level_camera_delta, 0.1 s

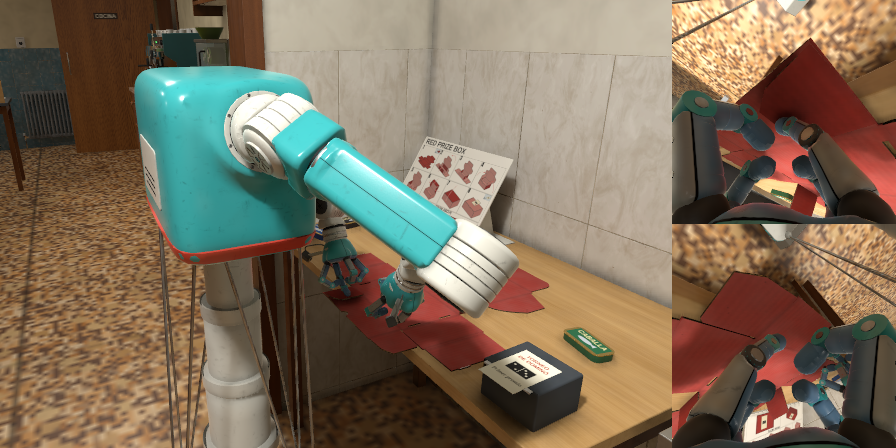R 106 544 965, -22 85 48, -36 -53 77, 12, tips 0 -7 126, 20 0 91, 0 19 91, -20 0 91. L 24 585 1155, 20 88 -43, -38 48 79, 5, tips 0 -1 122, 19 0 91, 0 -20 91, -19 0 91. Base. Camera 607, 0 34 94, 100 1 0

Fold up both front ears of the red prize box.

R525511451503500501493t500507497i500500500m500500501r500500500 L500501501500500500502t500501501i500500500m500500501r501500500 B500500500
